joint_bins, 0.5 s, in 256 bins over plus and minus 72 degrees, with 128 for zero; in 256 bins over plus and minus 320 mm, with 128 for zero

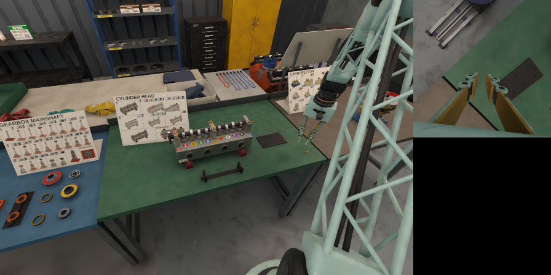R joints 43 48 98 2 35 5, 630 -546 910, 0 2 -100, 75 66 1, 24. Torso joints 186. Base. Head -16 43. Camera 60 187 1621, 70 -20 -68, -27 -96 0

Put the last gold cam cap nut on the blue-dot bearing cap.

133 135 124 128 126 93 35 128 128 128 128 128 128
